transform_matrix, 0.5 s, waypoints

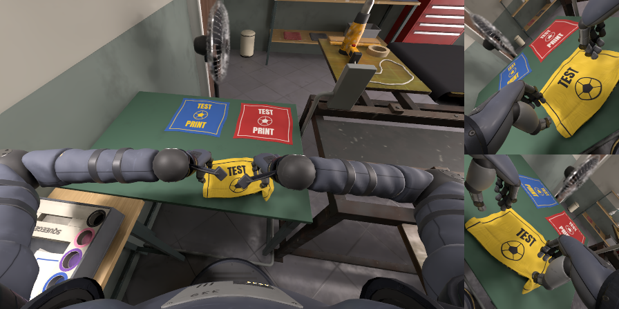R 409 -90 67, 0 -1 -100, 97 24 0, 32, tips 15 23 124, 21 70 125, 4 71 125, -12 71 121, -28 73 109. L 429 89 62, 0 0 -100, -97 23 0, 31, tips 15 -24 125, 21 -70 126, 4 -70 125, -12 -71 122, -28 -72 109. Base. Head 0 52. Camera 125 0 557, 62 0 -79, 0 -100 0
right matrix: -0.243 0.970 0.001 0.409 0.970 0.243 -0.007 -0.090 -0.007 -0.001 -1.000 0.067; gripper: 0.032; thumb: 0.015 0.023 0.124; index: 0.021 0.070 0.125; middle: 0.004 0.071 0.125; ring: -0.012 0.071 0.121; little: -0.028 0.073 0.109
left matrix: -0.232 -0.973 -0.003 0.429 -0.973 0.232 -0.001 0.089 0.002 0.003 -1.000 0.062; gripper: 0.031; thumb: 0.015 -0.024 0.125; index: 0.021 -0.070 0.126; middle: 0.004 -0.070 0.125; ring: -0.012 -0.071 0.122; little: -0.028 -0.072 0.109
base: 0.000 0.000 0.000
head: 0.000 0.907

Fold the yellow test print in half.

right matrix: -0.209 0.977 -0.046 0.523 0.978 0.209 -0.008 -0.112 0.002 -0.047 -0.999 0.048; gripper: 0.041; thumb: 0.015 0.019 0.124; index: 0.021 0.075 0.125; middle: 0.004 0.075 0.125; ring: -0.012 0.076 0.121; little: -0.028 0.077 0.109
left matrix: -0.060 -0.997 -0.053 0.506 -0.998 0.060 0.001 0.088 0.002 0.053 -0.999 0.047; gripper: 0.041; thumb: 0.015 -0.019 0.125; index: 0.021 -0.075 0.126; middle: 0.004 -0.075 0.125; ring: -0.012 -0.075 0.122; little: -0.028 -0.077 0.109
head: -0.003 0.907
